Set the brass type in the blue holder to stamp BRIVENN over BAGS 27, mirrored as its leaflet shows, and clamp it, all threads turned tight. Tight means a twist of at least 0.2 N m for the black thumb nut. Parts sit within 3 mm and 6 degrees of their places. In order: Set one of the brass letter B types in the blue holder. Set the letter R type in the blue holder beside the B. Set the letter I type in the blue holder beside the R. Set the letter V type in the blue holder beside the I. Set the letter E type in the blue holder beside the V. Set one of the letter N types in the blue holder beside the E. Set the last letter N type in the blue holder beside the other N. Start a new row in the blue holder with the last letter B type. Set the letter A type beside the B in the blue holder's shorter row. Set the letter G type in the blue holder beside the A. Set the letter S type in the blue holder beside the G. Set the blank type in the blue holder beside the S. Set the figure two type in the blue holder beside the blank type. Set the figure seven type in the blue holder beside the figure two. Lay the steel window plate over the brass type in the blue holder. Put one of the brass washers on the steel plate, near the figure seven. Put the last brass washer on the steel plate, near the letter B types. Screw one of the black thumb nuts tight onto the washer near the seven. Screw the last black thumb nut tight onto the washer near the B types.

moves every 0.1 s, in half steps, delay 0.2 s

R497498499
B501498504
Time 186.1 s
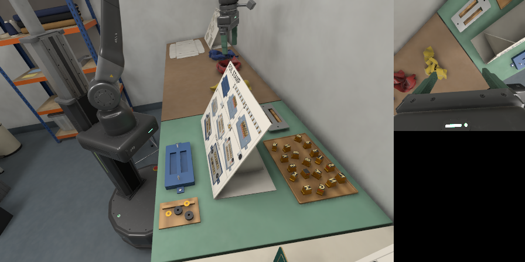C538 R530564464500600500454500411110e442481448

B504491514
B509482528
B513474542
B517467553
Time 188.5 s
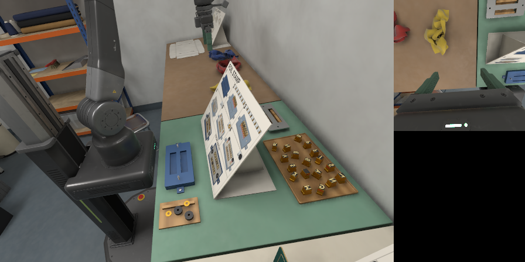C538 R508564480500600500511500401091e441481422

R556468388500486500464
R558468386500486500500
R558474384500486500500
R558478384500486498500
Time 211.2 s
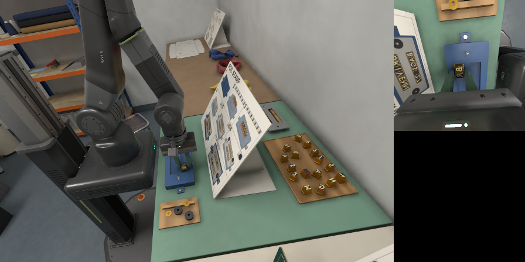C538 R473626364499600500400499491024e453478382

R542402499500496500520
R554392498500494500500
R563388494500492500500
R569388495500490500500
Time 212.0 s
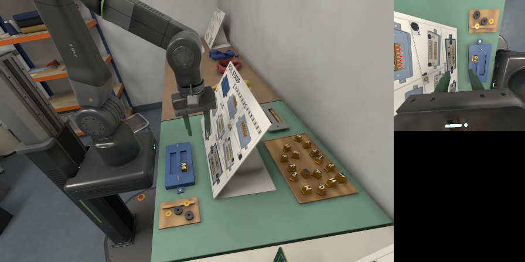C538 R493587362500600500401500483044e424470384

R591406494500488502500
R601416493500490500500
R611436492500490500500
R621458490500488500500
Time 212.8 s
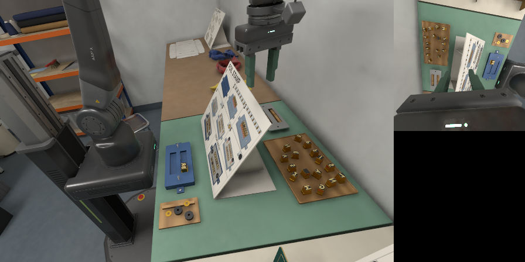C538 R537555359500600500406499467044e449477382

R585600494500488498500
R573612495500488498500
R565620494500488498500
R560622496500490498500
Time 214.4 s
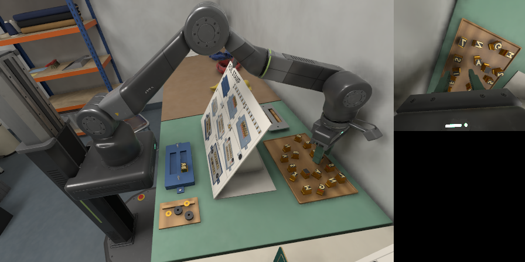C538 R584624355500600500417500444044e504524378

hold
hold
R496498502
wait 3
R496504500500496500500
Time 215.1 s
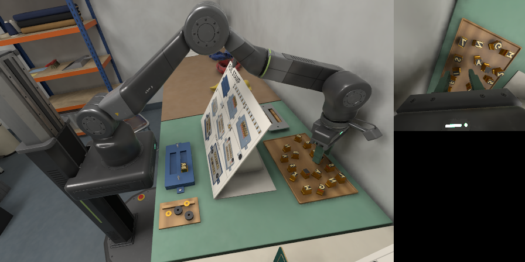C538 R584624355500600500417500444044e504523378

R496512502
R498518502
R498520502500498500500
R498516500
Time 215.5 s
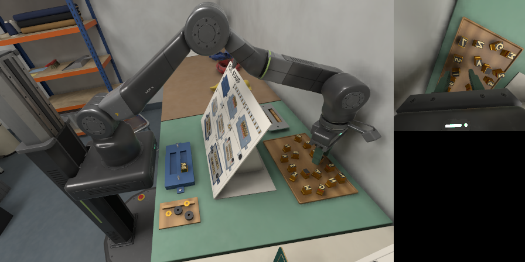C538 R584626355500600500418500442044e505524378

R498508500
R498502500
hold
R498498502500500500460
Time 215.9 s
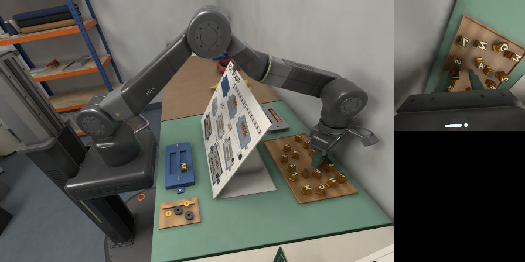C538 R584629355500600500419500442044e506526377

R498498502500500500460
R498498502500500500460
R498498500
R498498500500500500464
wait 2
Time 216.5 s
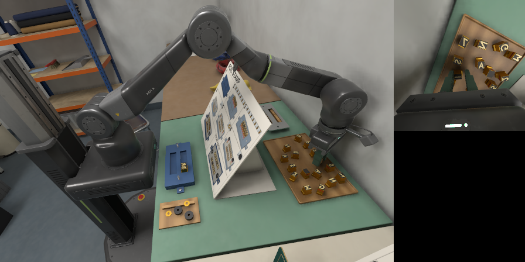C538 R584629355500600500419500442017e506526377

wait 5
R496482502
R492458501
R480424503498496500500
R464396505500490500500
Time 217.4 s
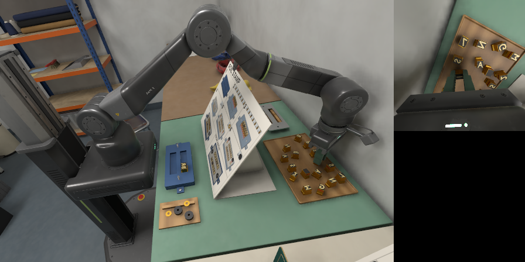C538 R584627355500600500419500442017e505525377

R449378508500478500500
R439374508500464500500
R435376510500450502500
R431376509500440502500
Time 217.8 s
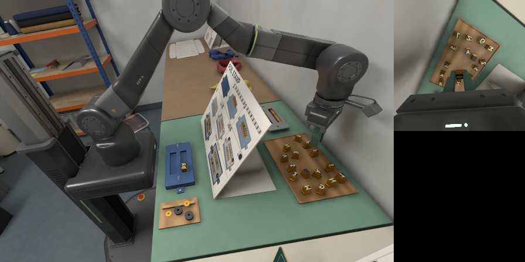C538 R574601357501600500430500429017e491505379

R427378509500436502500
R423380511500436502500
R417386512500438502500
R409392512500438500500
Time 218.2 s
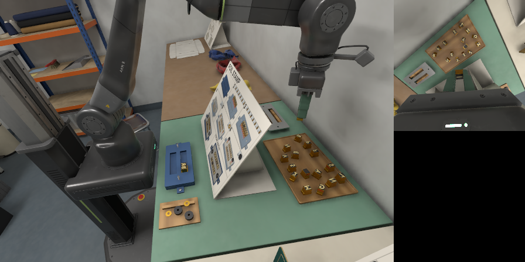C538 R560578358500600500463500407017e477492380

R397408513500436500500
R385430514500436502500
R377476515500436502500
R375522515500436502500
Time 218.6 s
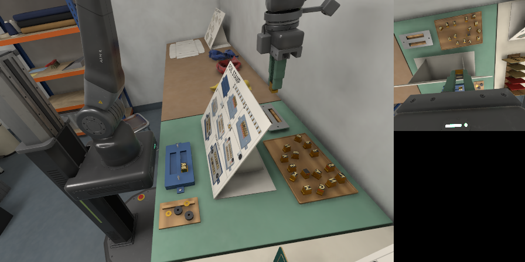C538 R540557361501600500510500400017e454479382

R383562514500436502500
R395586513500438502500
R407602512500438500500
R415608512500438500500
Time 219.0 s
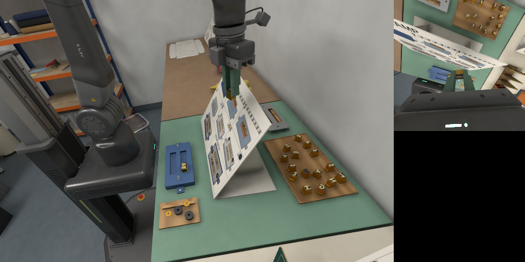C538 R514564364500600500555500416017e432472384

R421612511500438500500
R425614509500438500500
R423614509500438500500
R421612511500438500500
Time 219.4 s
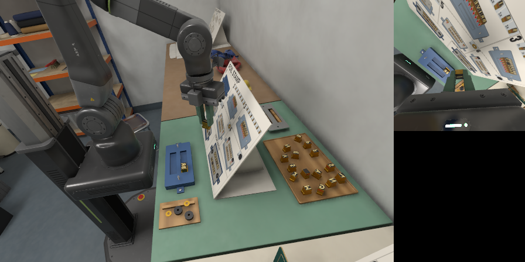C538 R496589366500600500587500451017e426471384

R421602511500442500500
R427590509500448500500
R443564506500462500500
R464538503500476500500
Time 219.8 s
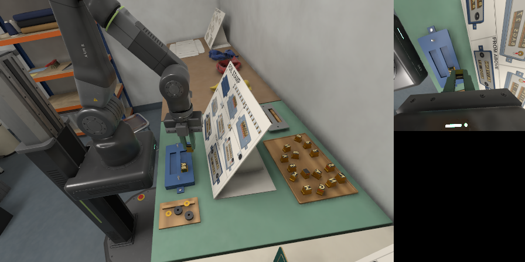C538 R479612368500600500600500494017e435472384

R482516503
R494504502500498500500
hold
hold
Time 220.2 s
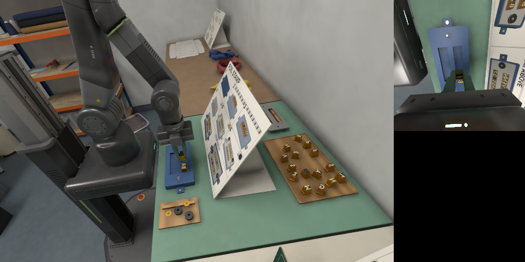C538 R472620369500600500600500509017e444475385

hold
hold
R502500498
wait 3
R498508500
R498518498
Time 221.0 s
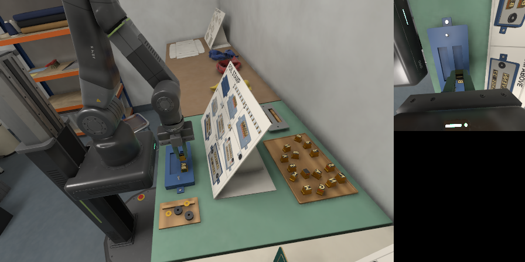C538 R472620369500600500600500509017e444475385

R500522498
R500520500
R500516502
R500512500
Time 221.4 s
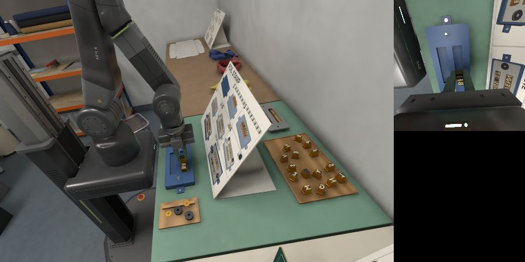C538 R472623368500600500600500509017e449477385

R500510496
R500512496
R500508498
hold
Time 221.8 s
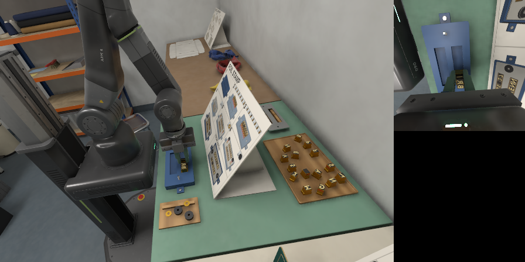C538 R472627368500600500600500509017e455479384

hold
R500500500500500500510
R500500500500500500509
hold
hold
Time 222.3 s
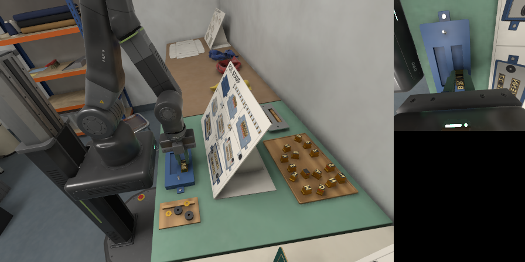C538 R472628368500600500600500509017e456479384

hold
hold
R502492500
R506476498
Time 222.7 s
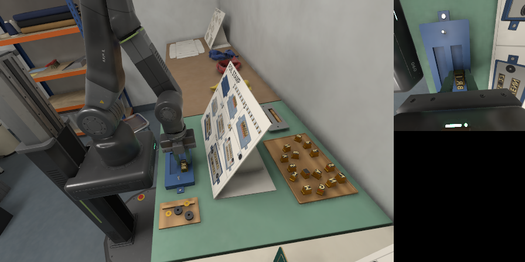C538 R473628368500600500600500509026e456479384

R518450497
R536422499
R552402498
R562390496
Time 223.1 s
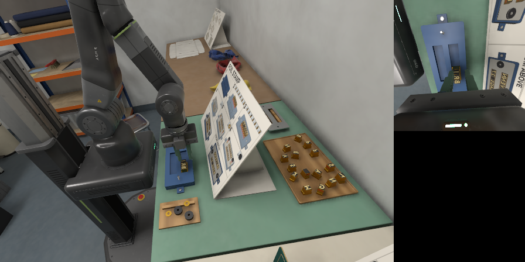C538 R477617367500600500600500509026e443474384

R569386495
R571386495
R573386495
R575388495
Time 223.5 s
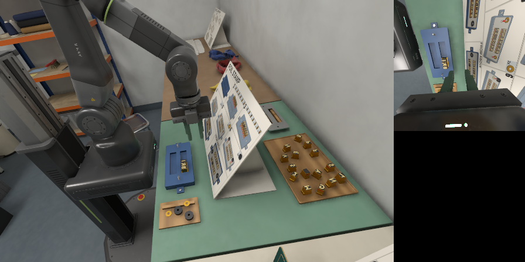C538 R490596367500600500600500509026e429471384

R581390494
R587396494500502500500
R595406493
R603416493
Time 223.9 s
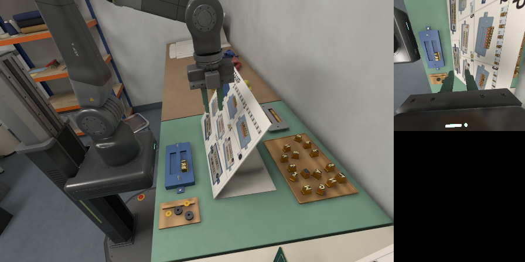C538 R506571365500600500600500509026e425471384

R615442492
R627476491
R627518491
R619554492
